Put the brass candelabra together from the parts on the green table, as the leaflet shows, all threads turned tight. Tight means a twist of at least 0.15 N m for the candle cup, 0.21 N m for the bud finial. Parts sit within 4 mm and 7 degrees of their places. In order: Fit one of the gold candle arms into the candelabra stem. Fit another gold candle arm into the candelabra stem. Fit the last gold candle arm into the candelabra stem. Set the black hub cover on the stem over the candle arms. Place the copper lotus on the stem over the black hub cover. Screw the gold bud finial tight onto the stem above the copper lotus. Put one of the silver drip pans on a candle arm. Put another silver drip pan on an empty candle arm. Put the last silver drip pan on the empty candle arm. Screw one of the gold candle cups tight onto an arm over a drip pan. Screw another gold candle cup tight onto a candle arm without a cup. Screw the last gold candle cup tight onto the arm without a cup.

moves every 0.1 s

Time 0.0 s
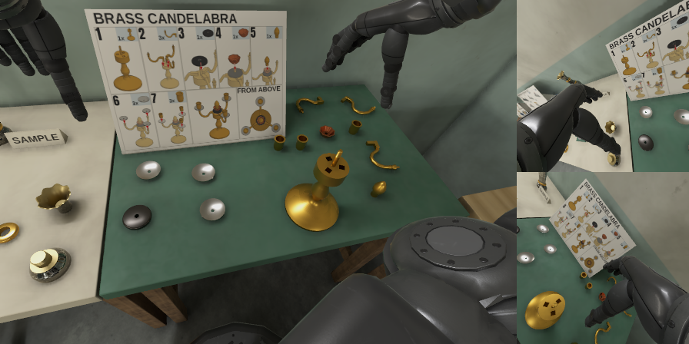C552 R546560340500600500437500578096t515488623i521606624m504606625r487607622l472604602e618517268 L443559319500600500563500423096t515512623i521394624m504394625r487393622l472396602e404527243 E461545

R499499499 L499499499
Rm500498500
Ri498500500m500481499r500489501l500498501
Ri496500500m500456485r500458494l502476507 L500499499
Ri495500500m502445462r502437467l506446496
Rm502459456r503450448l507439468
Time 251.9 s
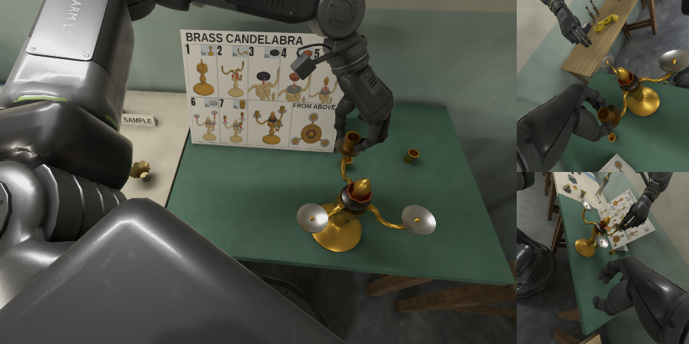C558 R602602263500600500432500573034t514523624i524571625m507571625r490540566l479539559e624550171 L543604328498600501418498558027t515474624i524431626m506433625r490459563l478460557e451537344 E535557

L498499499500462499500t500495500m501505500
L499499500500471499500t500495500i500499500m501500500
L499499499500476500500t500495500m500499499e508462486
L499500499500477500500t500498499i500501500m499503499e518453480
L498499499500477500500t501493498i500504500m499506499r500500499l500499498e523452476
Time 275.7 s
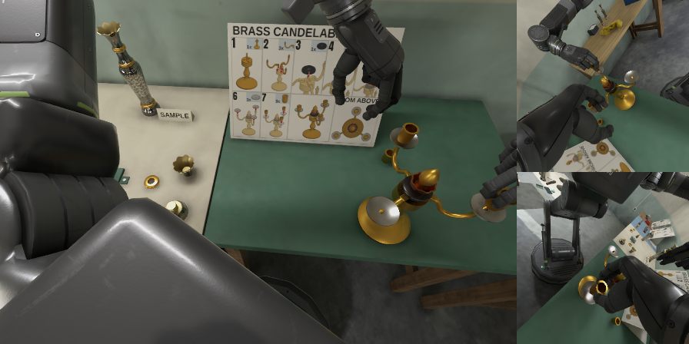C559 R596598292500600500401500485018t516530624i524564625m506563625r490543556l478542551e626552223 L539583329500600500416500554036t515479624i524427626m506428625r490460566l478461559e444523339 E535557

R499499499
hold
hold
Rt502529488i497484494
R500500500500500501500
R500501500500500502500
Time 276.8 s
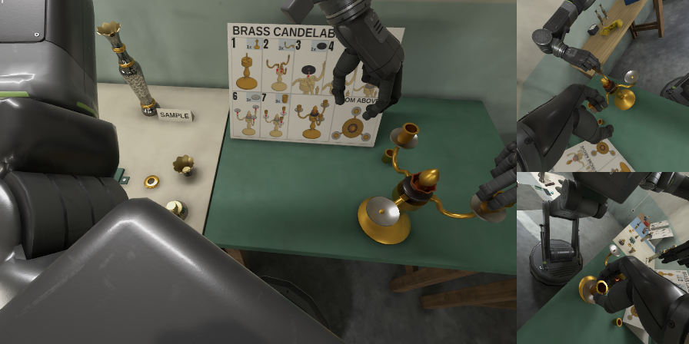C559 R596601292498600500401498485019t516530624i523564625m506563625r490543556l478542551e626553224 L539583329500600500416500554036t515479624i524427626m506428625r490460566l478461559e444523339 E535557

R499503499t501529488
R499501499
hold
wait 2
R499500499500511500500t500527489i498486495m500487494
R499500499499524500500t499522492i499488496m500489496
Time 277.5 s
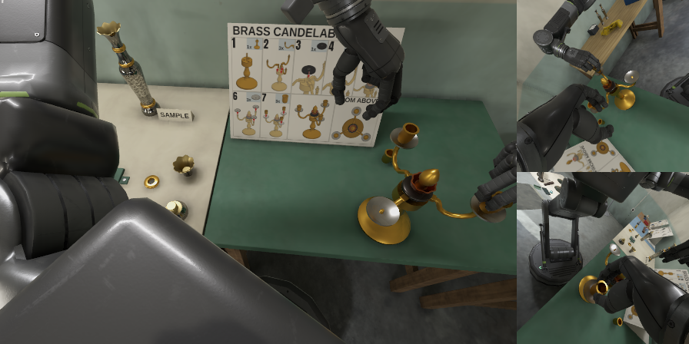C559 R596601292498600500401498486019t516530624i523564625m506563625r490543556l478542551e626554223 L539583329500600500416500554036t515479624i524427626m506428625r490460566l478461559e444523339 E535557

R500500499499541500500t498519494i499490497m500491497e508498463
R500500499499553500500t499517495i499492498m500492497
R500500498499559500500t500516495i498493498e506492449
R500500499499559500500t501514496m500493497
R500500499500554500500i499494498e500483464
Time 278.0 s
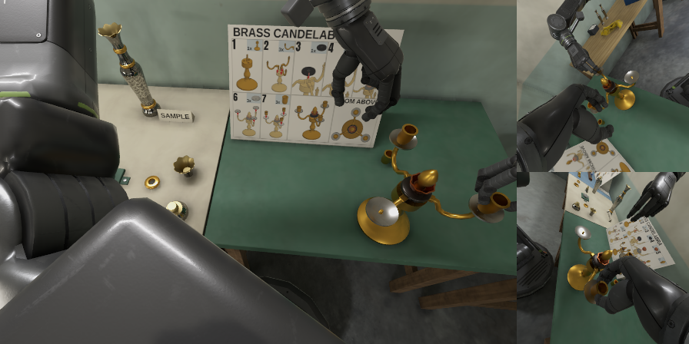C559 R596602292498600499424499565020t513529624i524564625m507564625r490543556l478542551e629552203 L539584329500600500416500554036t515479624i524427626m506428625r490460566l478461559e444523339 E535557

R500500499500549500500t503513497 Le500503501
R499499499500544500500m499493498 L500499499
R499500499499542500500t503512497
R499500498499542500500
R499500498499543500500
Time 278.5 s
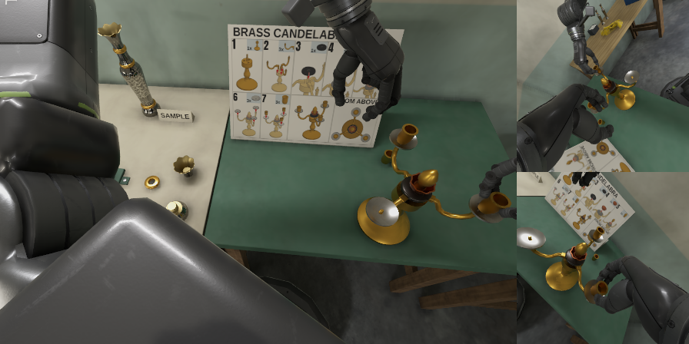C559 R596602292498600499489500599020t514529624i524564625m506564625r490543556l478542551e629547195 L539584329500600500416500554036t515479624i524427626m506428625r490460566l478461559e444524339 E535557

R498500499499547500500
R498500499499550500500
R498500499499554500500
R498500499498558500500
R498500499498560500500
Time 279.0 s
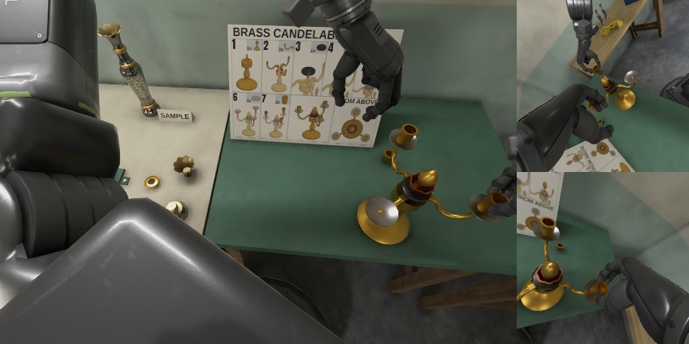C559 R596602292497600501568502574020t514529624i524564625m506564625r490543556l478542551e628546210 L539584329500600500416500554036t515479624i524427626m506428625r490460566l478461559e444524339 E535557

R498500499498561500500e484493564
R498500499497562500500t503512497e479478562
R498500500497561500500e472464556
R498499500497562500500e467455549
R498500499497561500500t502511497i498495498m500494498e464456542
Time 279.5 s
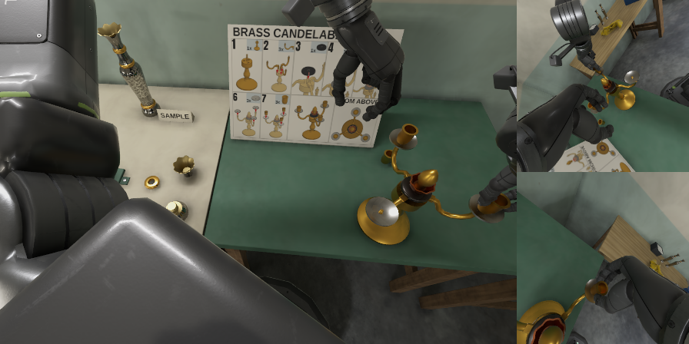C559 R596602292497600501598503481020t515529624i524564625m506564625r490543556l478542551e618534237 L539584329500600500416500554036t515479624i524427626m506428625r490460566l478461559e444524339 E535557

R498499500498554500500t501505499i499498499m500497499e467463532
R498499500498543500500t499500500i501500500m500501500e476478522
R499499500499527501500t500499500i501500500m500501500
Rt500498500i500501500m500501500
R499499499500503501500
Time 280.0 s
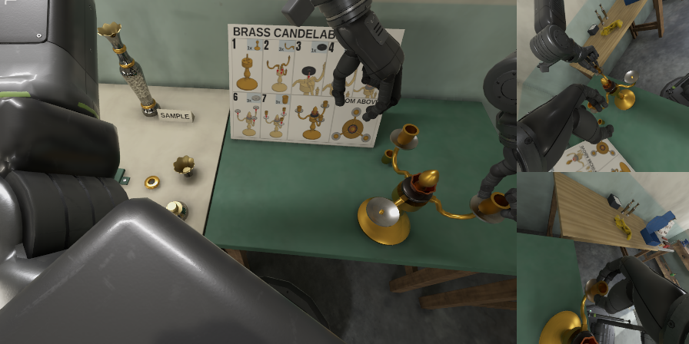C559 R596602292498600500569502428024t514527624i525566625m506566626r490543556l478542551e609524246 L539584329500600500416500554036t515479624i524427626m506428625r490460566l478461559e444524339 E535557

hold
Ri500501500
R499499499500497500500
R499499499500487500500
R500499499501474500500i500499500
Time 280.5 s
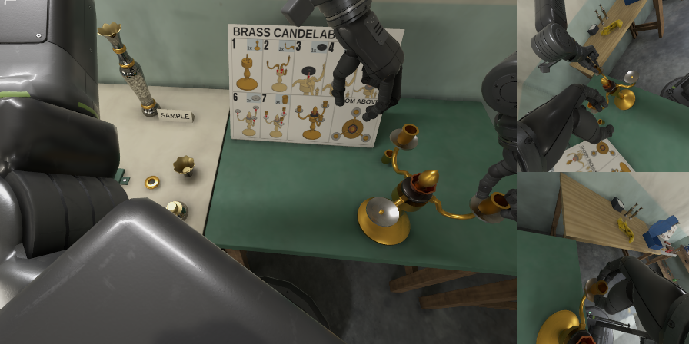C559 R596602292498600500576502435026t514526624i524568625m506567626r490543556l478542551e609524245 L539584329500600500416500554036t515479624i524427626m506428625r490460566l478461559e444524339 E535557

R500499498501459500500m500499499e506489484
R500499498502448500500
R500499498502442500500
R500500499502441500500e518495461
R500499499501442499500
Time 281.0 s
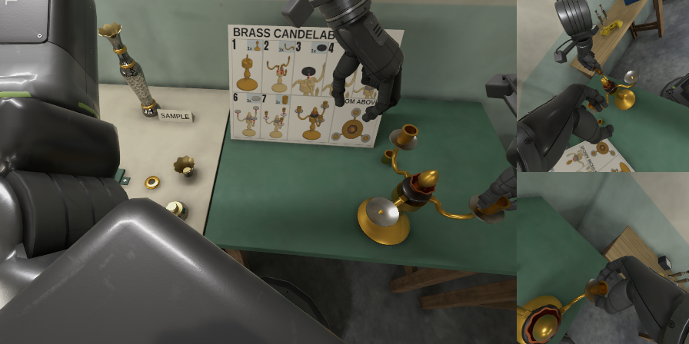C559 R596602292498600500598502518025t514526624i524567625m506566625r490543556l478542551e615520233 L539584329500600500416500554036t515479624i524427626m506428625r490460566l478461559e444524339 E535557

R499499498501442499500
R499499498501442500500e525520443
R500499498501443500500
R500499499502445500500
R500499499502448500500m500499500
